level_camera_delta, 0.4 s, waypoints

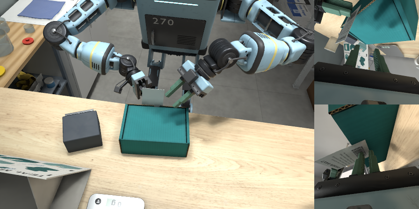R -2 694 596, 49 16 -85, 1 98 19, 12. L 66 585 527, -68 68 -28, 51 16 -84, 36. Base. Camera 765, 2 76 65, 100 -3 0

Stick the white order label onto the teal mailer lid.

R500500500500500500500 L508502527479539528500
